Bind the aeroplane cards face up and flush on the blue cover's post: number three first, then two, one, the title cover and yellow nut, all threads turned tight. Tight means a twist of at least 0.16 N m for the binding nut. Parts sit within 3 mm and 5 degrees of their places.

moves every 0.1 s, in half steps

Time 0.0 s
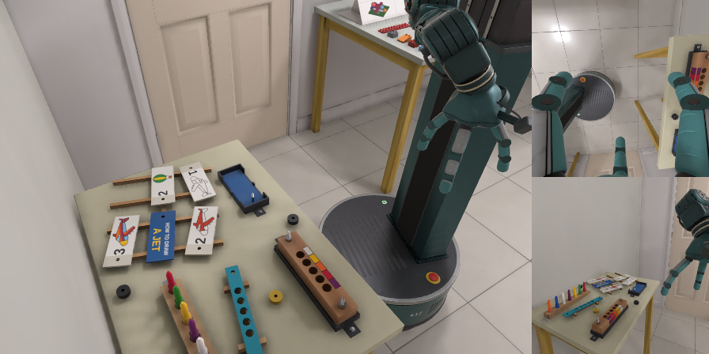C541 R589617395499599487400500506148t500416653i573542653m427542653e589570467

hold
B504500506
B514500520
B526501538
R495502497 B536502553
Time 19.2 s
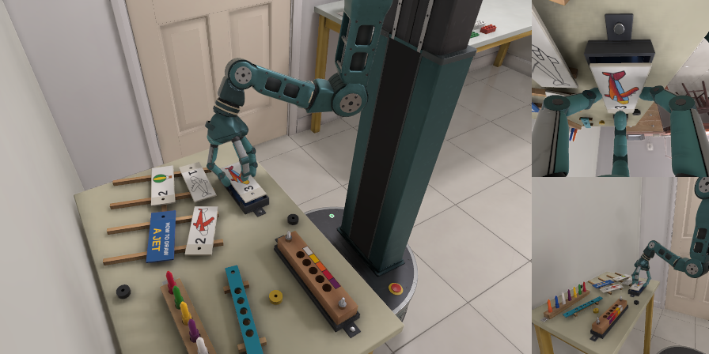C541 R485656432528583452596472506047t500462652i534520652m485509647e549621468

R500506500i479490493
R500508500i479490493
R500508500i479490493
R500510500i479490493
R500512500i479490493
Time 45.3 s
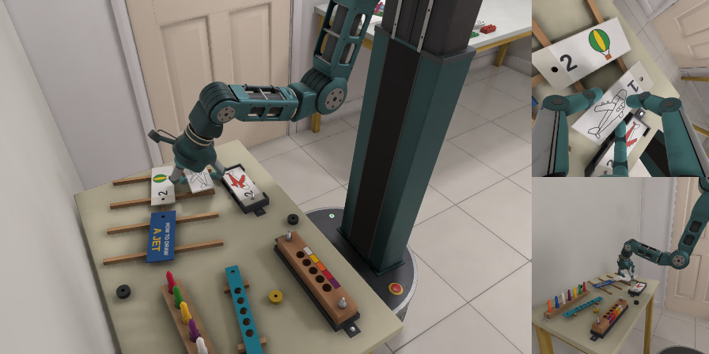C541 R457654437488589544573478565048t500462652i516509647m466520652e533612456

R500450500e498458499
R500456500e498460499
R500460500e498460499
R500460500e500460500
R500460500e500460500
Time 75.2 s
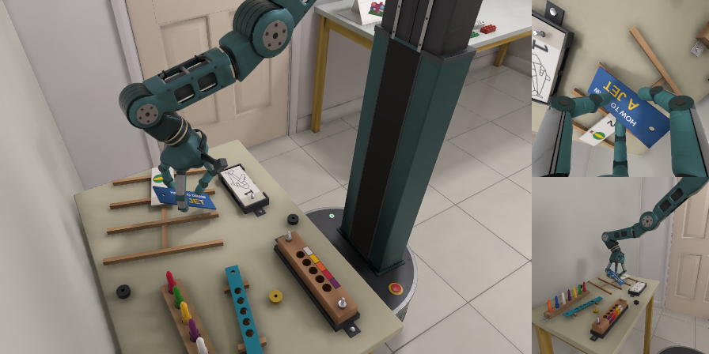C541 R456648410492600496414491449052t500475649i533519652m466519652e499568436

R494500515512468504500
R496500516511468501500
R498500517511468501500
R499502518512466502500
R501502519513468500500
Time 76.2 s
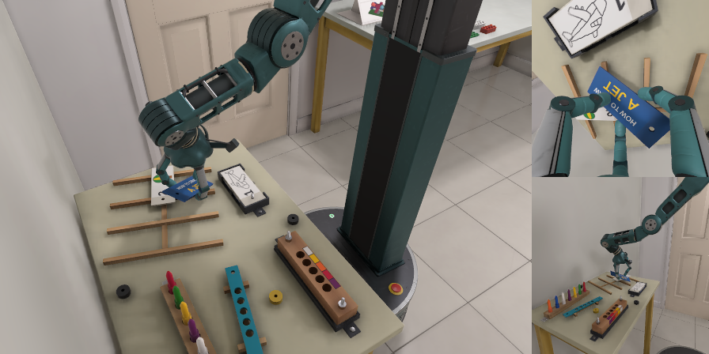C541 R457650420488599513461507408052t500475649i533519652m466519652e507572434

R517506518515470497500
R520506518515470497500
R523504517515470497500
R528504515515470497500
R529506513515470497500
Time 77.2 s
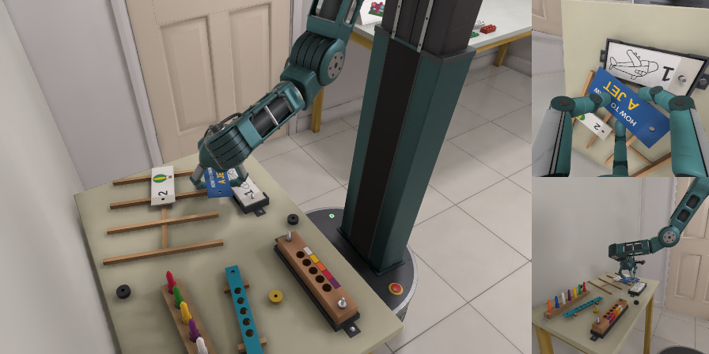C541 R472652428483593533519536409052t500475649i533519652m466519652e527585440

R534504509514470494500
R532504508514472494500
R530502507514474496500
R521500507511480497500
R513500505508488498500
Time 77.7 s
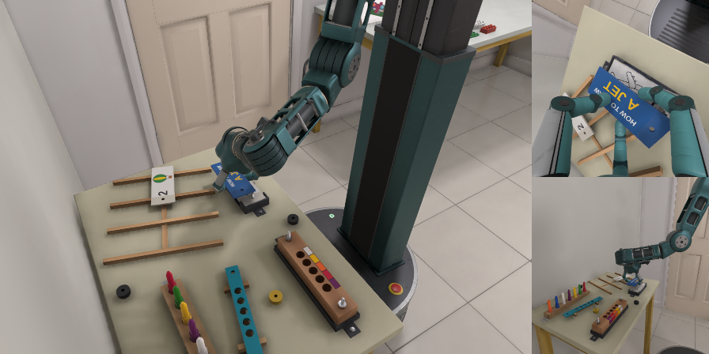C541 R480652431478589540542546422052t500475649i533519652m466519652e536589445

hold
hold
R500500500500500500500
hold
hold
hold
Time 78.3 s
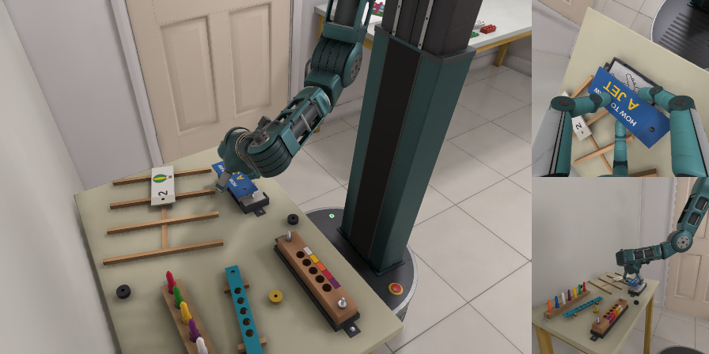C541 R481652431477588541544547424052t500475649i533519652m466519652e537590446

R504500500
R508500502
R512504502502500501500
R515506501
R514508503502500501500
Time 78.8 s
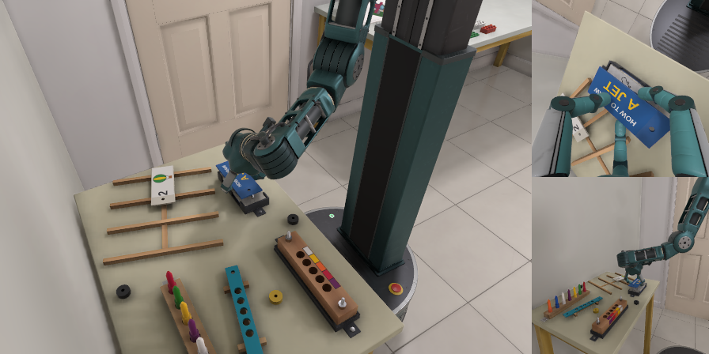C541 R483653431477588542544548424052t500475649i533519652m466519652e538590446

R512508502502502501500
R508506502
R504504500
R502506501
R502506501
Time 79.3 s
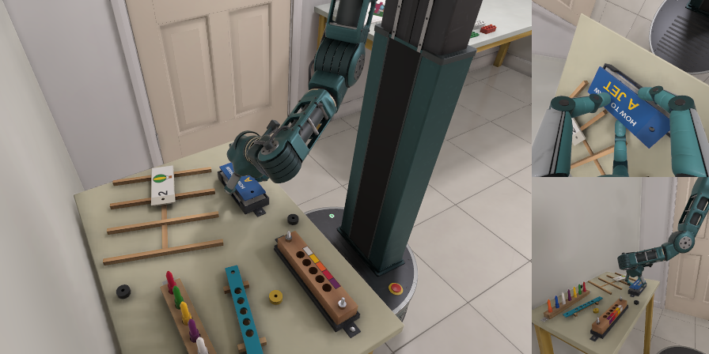C541 R485655432477587543543549424052t500475649i533519652m466519652e539590446

R500506500
R500506500
R500506500
R500506500
hold
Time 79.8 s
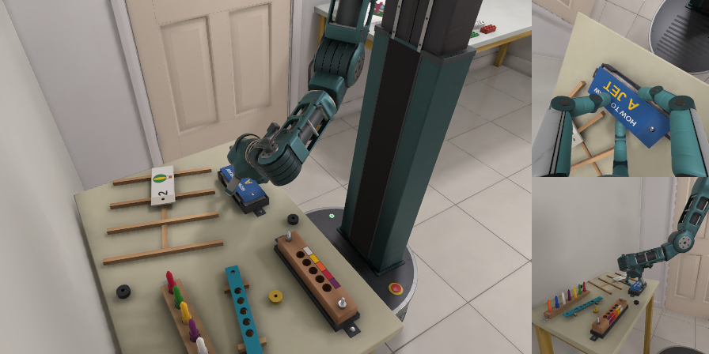C541 R485657432477587543543549424052t500475649i533519652m466519652e538590446

hold
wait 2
R500502500
R500506500
R500506500502498501500
R500506500
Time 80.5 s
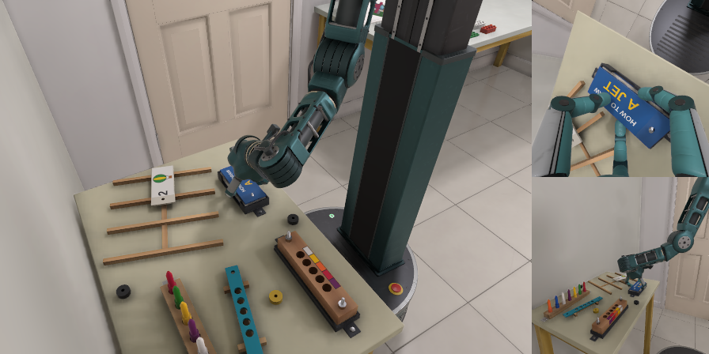C541 R485658432476587543544549425052t500475649i533519652m466519652e538590445

R500506500500500500500
R500504500
R500504500
R500504500
hold
hold
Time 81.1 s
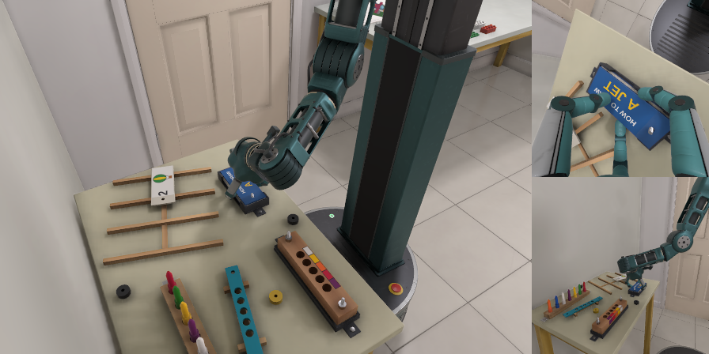C541 R485659432476587543544549424052t500475649i533519652m466519652e538589445

Ri483490494m517490494
Rt500495501i488493496m512493496
Rt500487503i498499499m502499499
Rt500481503i506503500m495503500
Rt500484503i507504501m493504501
Ri507504500m493504500
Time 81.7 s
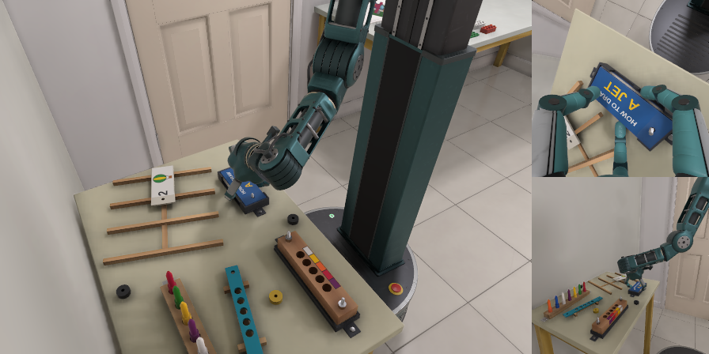C541 R485659432476587543544549424072t500456652i538522653m462522652e538589445

Ri504502500m496502500
Ri501501500
Rm501500500
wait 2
R500498500
R500494500
R500488500
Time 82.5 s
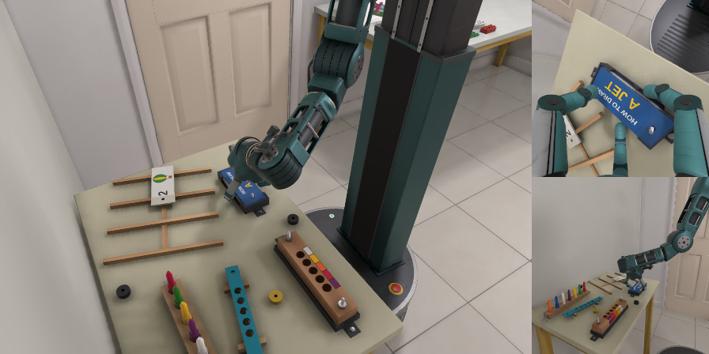C541 R485658432476587543544549424076t500454653i541523653m460523652e538590445

R502482501t500503500i498499500m502499500
R500480500500498500500t500502499
R500482496498496499500t500507499i492496499m508496499
R504480484495486497500t500504500i497498500m503498500
R509478471493474496500t500505500i496498500m504498500
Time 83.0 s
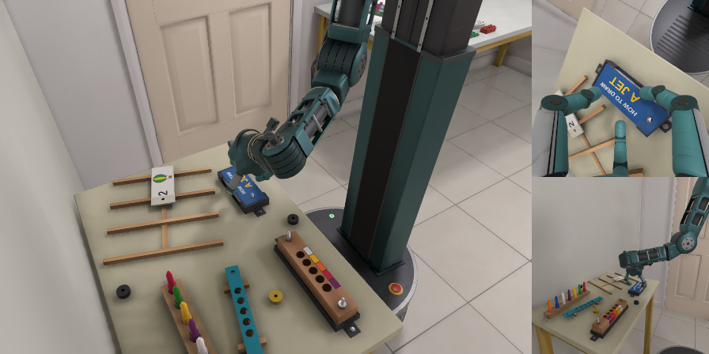C541 R486653429475589539550546427065t500460652i536521652m465520652e540591448

R513480455492466494500t500504500i496498500m503498500
R516484441491464491500t500505500m504498500
R518490433491464491500t500505500i496498500m504498500
R517496430491464491500t500505500i495497500m505497500
R517498430491464491500t500505500
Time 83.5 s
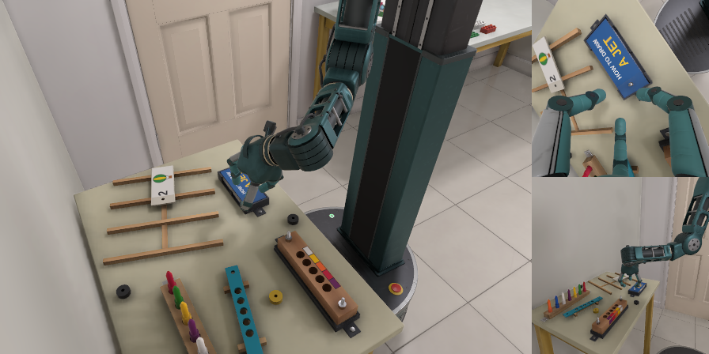C541 R490650411471593522576536446052t500467652i530517652m470517652e544592450

R517496430492464489500t500505500i496498500m503498500
R517496430493464487500i496498500m503498500
R515498429493466487500i496498500m503498500
R516500427493464487500m503498500
R515500429495464488500t500503499i496498499m503498499
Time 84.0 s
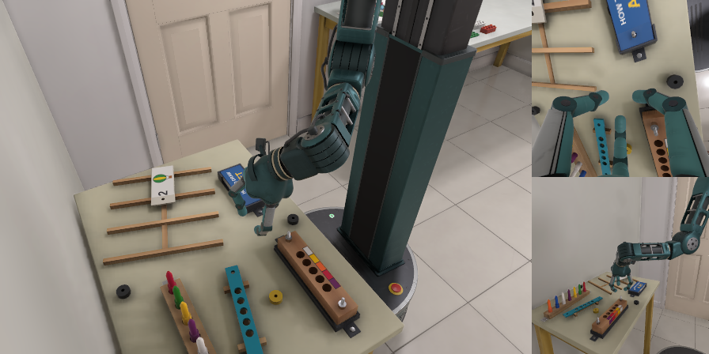C541 R495649391477597508593524473042t500471652i525515652m474515652e545590445

R515500429496464486500t500501500i499500500m500500501
R517500430499464486500t500502499i497498499m503498499
R515500429498466487500t500506498i491495497m508495497
R516502427498466487500t500499501i501500501m501500501
R516502427499464486500m498501501
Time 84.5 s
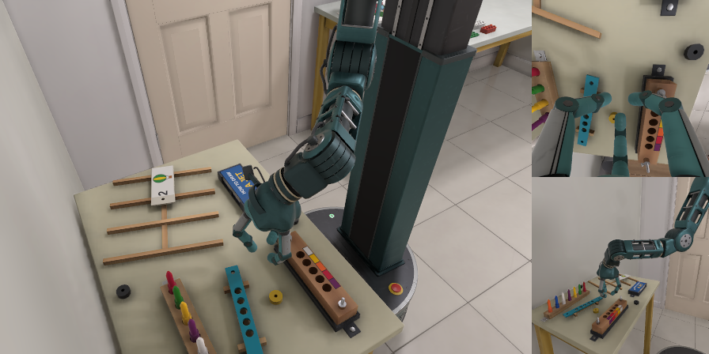C541 R500650371488599501599511506033t500475652i521512651m479512651e543587436

R515502429499464486500i505503502
R514502435499464488500
R512502443499466488500t500499500
R508502459500472491500
R504502475499478493500
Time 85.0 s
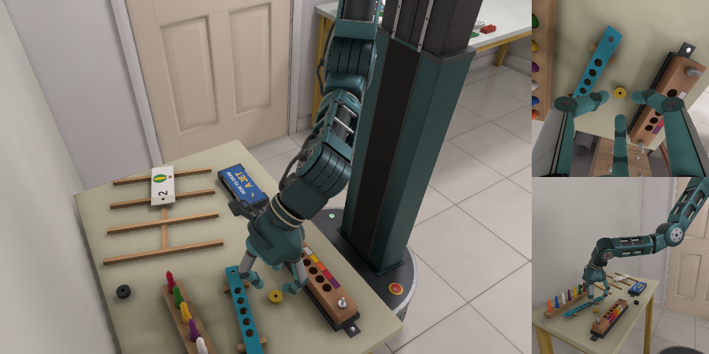C541 R504650356499600500593501536040t500472653i524514653m476514652e539581425

R503502490
hold
R500498500500500500500
hold
hold
hold
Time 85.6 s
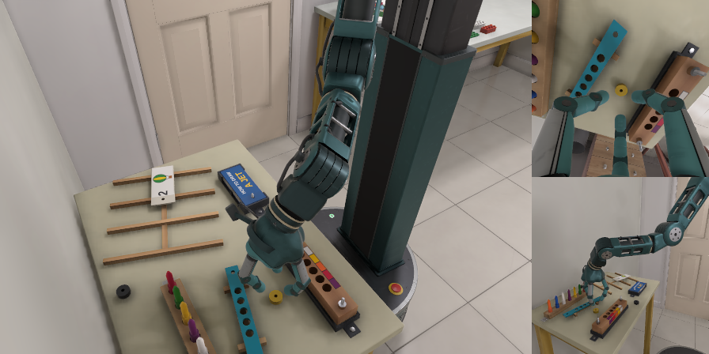C541 R504650355500600500592500539040t500472653i524514653m476514652e539581424

R502518501
R504534502
R504540502
R500542500
R500536500
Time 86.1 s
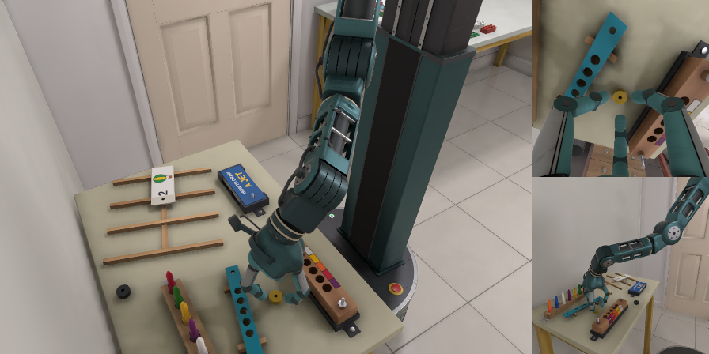C541 R504659355500600500592500539040t500472653i524514653m476514652e538579422

R500528500
R500520500
R500512500
R500506500
hold
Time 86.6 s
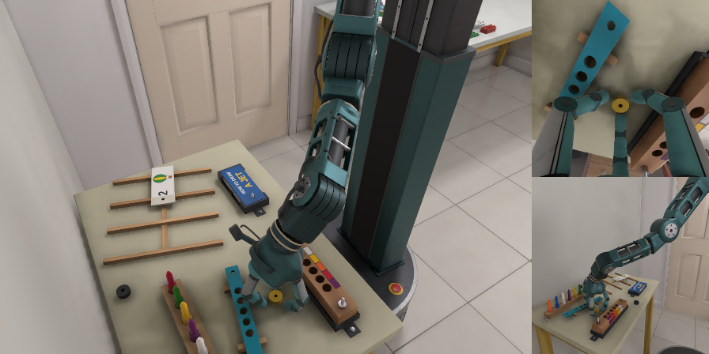C541 R504664355500600500592500539040t500472653i524514653m476514652e537577419

hold
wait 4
R500502500t500506500i495497500m504498500
Rt500512500i490494500m509495500
Rt500513500i489494500m510494500
Rt500511500i490494500m510494500
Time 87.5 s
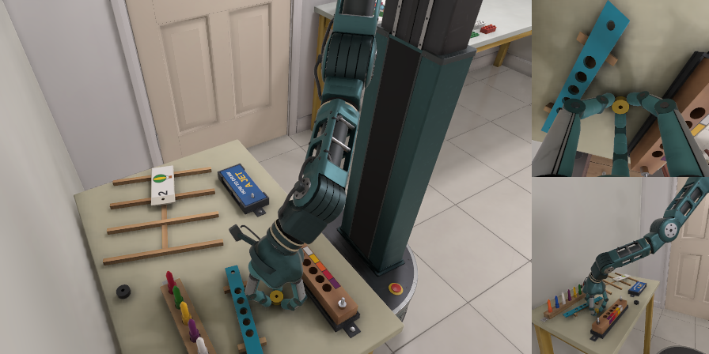C541 R504664355500600500592500539022t500482653i517510653m483510653e537577419

R500500500t500501499i500500499m501499500
Rt500505497i493496496m505497497
Rt500509495i488493493m510494494
Rt500513494i484491492m514492492
hold
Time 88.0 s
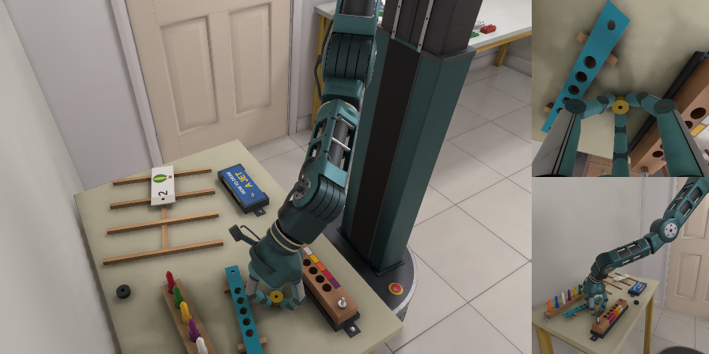C541 R504664355500600500592500539020t500482653i516509652m484509652e537577419

Ri486492492m512493493
hold
R500490500e499488497
R500474500e499472497
R500458500e500462500
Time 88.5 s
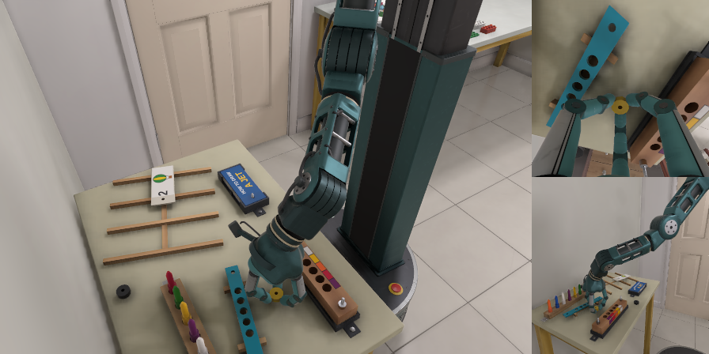C541 R504661355500600500592500539020t500482653i516509652m484509652e537574419

R500450500e502460505
R501448503e502462505
R499452502e501460503
R500464500e498454495
R499480497e497460489
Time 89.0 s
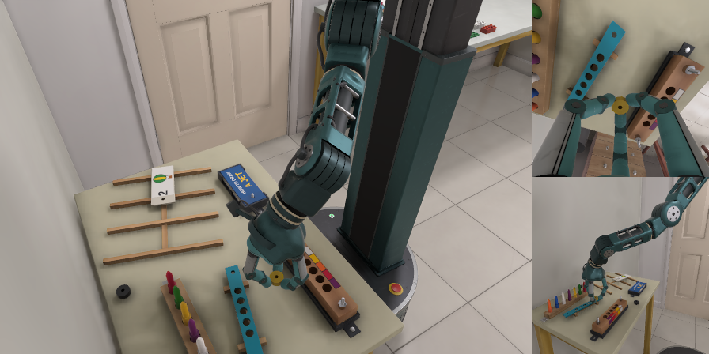C541 R504648355500600500592500539020t500482653i516509652m484509652e538563420

hold
R500500500
Ri487491493
hold
hold
R499500506
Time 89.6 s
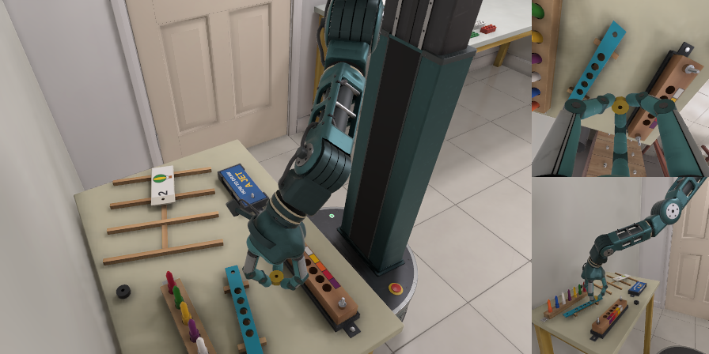C541 R504648355500600500592500539020t500482653i516509652m484509652e537561419

R498498517i487491493m511493494
R494498537i487491493m511493494
R487496559i487491493m511493494
R482496579i487491493m511492494
R482498593i487491493m511492494
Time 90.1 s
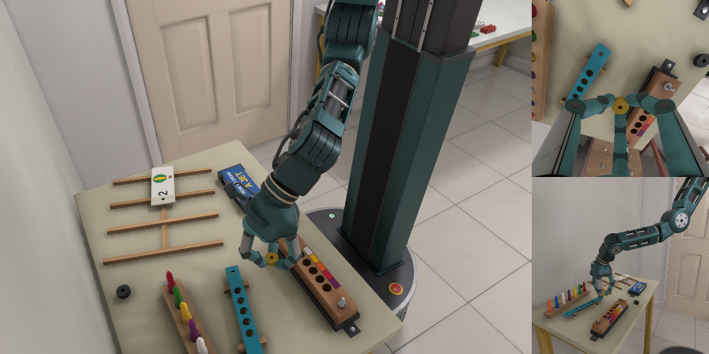C541 R502647368500600500592500539020t500482653i516509652m484509652e540570434

R482500597i487491493m511492494
R480500596i487491493m511492494
R479500598i487491493m511492494
R480500596i488491493m511492494
R480500596i488491493m511492494
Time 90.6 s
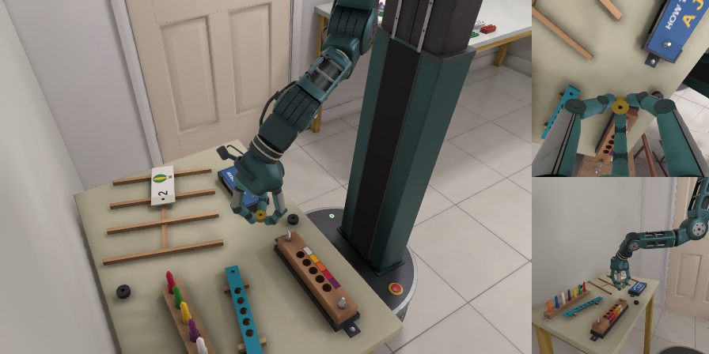C541 R496647395500600499592500539020t500482653i516509652m484509652e546577457

R479500598i488491493m511492494
R482500593i488490493m511492494
R484500580i488490493m511492494
R488500560i488490493m511492494
R493500539i488490493m511492494
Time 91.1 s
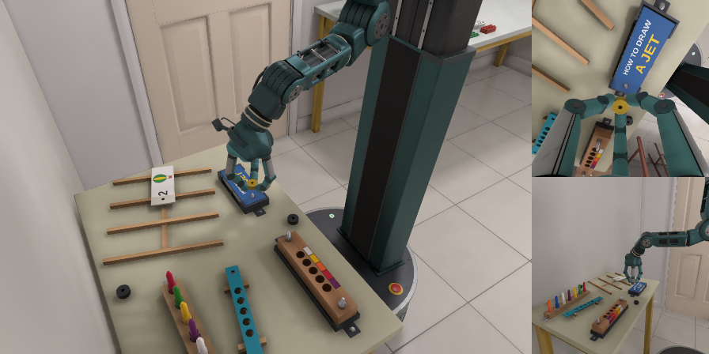C541 R492647418500600499592500539020t500482653i516509652m484509652e554577470

R496500520i488490493m511492494
Ri488490493m511492494
Ri488490493m511492494
Ri488490493m511492494
Ri488490493m511492494
Ri488490493m510492494
Ri488490493m510492494
Ri488490493m510492495
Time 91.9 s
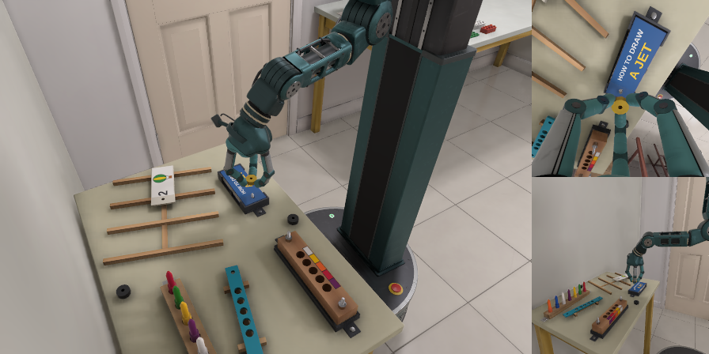C541 R491647420500600500592500539020t500482653i516509652m484509652e555577471

Rt500513494i488490493m510492495
R501506498i488490493m510492495
R503516499i488490493m511492494
R504524500i488490493m511491494
R503528499i488490493m511491494
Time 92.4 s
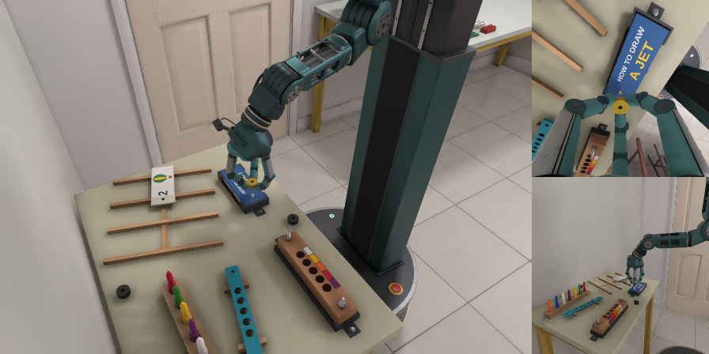C541 R492650420500600500592500539020t500483653i516509652m484509652e555577471

R500526500i488490493m511491494
R500522500i488490493m511491494
R500516500i488490493m511491494
R500510500i488490493m511491494
R498506499i488490493m511491494
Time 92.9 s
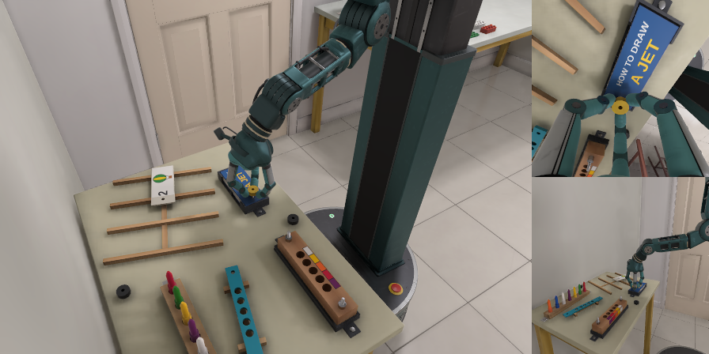C541 R492655420500600500592500539020t500483652i516509652m484509652e554577470

R500508500i488489493m511491494
Ri488489493m511491494
Ri488490493m511491494
Ri488490493m511491494
Ri488490493m511491494
Ri489490493m511491494
Ri489490494m511491494
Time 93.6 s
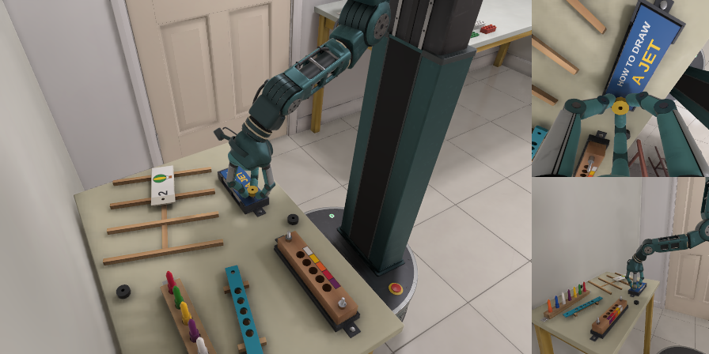C541 R492656420499600499592501539020t500483652i516509652m484509652e554578470

Ri489490494m511491494
R501504503i489490494m511491494
R504502502i489490494m511491494
R504502502i489490494m511491494
R500500500i488489494m511491494
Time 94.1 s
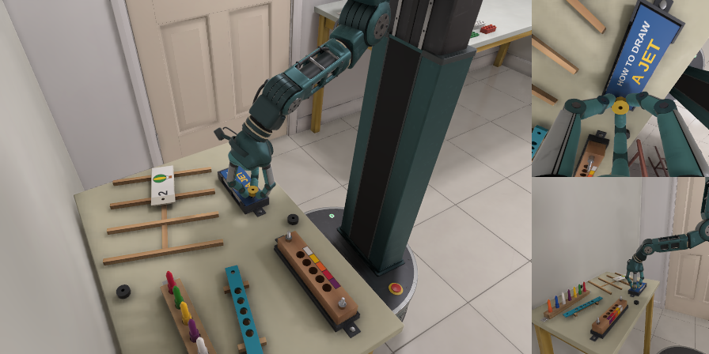C541 R492655420500600500592501539020t500483652i516509652m484509652e554578470

R498500499i488489494m511491494
R499498502i488489493m511491494
R498496504i488489493m511491494
R499500502i488489493m511491494
Ri488489493m511491494
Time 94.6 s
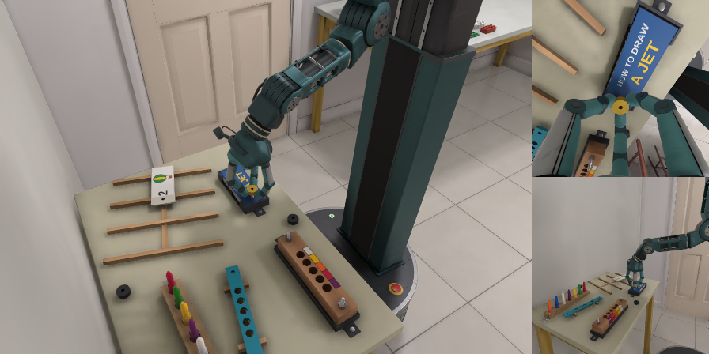C541 R492655420500600500592500539020t500483652i516509653m484509652e554578470

R500502500i488489493m511491494
R500504500i488489493m511491494
R500504500i488489493m511491494
R500504500i488489493m511491494
R500504500i488489493m511491494
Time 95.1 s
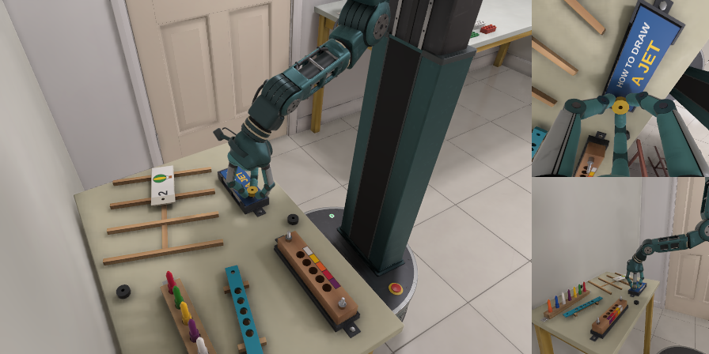C541 R492656420500600500592500539020t500483652i516509653m484509652e554578470

Ri488489493m511491494
R500502500i488489493m511491494
R500504500i488489493m511491494
R500504500i488489493m511491494
R500504500i488489493m511491494
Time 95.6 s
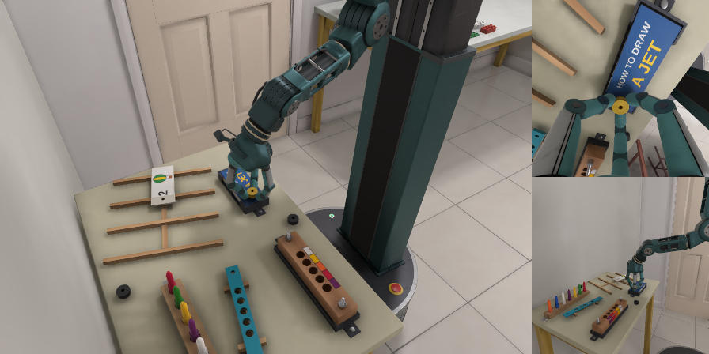C541 R492657420500600500592500539020t500483652i516509653m484509652e554578469

R500504500i488489493m511491494
R500504500i488489493m511491494
Ri488489493m511491494
R500506500i488489493m511491494
Ri488489493m511491494
R500504500i488489493m511491494
R502502501i488489493m511491494
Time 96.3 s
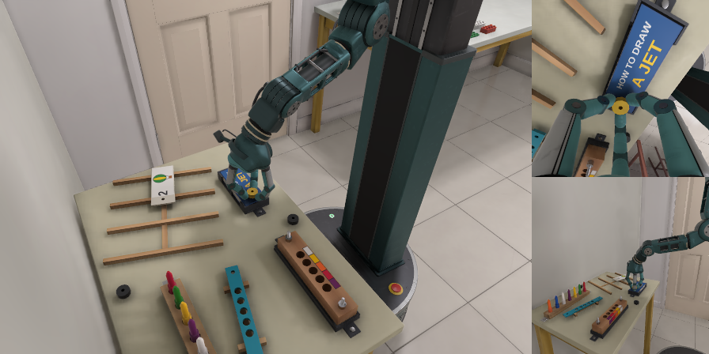C541 R491657420500600500592500539020t500483652i516509653m484509652e553578469

Ri488489493m511491494
R498500499i488489493m511491494
Ri488489493m511491494
Ri488489493m511491494
Ri488489493m511491494
Ri488489493m511491494
R500502500i488489493m511491494
Ri488489493m511491494
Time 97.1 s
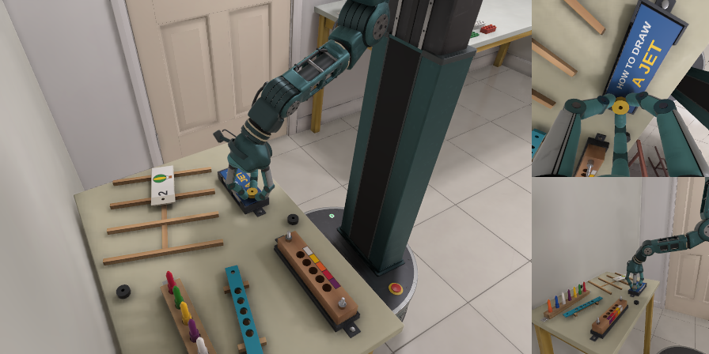C541 R491657420500600500592500539020t500483652i516509653m484509652e553578469

R498504499500502500500i488489493m511491494
R498504499500516500500i488489493m511491494
R498504499500534500500i488489493m511491494
R500504500500558500500i488489493m511491494
R498504499500580500500i488489492m511491494
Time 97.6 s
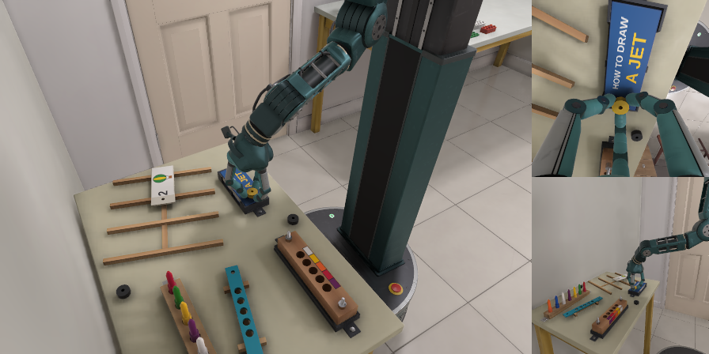C541 R491657420500600499600500507020t500483652i516509652m484509652e552578468

R498504499501596498500i488489493m511491494
R499504497500606500500i488489493m511491494
R499504497502610501500i488489493m511492494
R498504499501610498500i488489493m510492494
R498504499501610498500i488489493m510492494
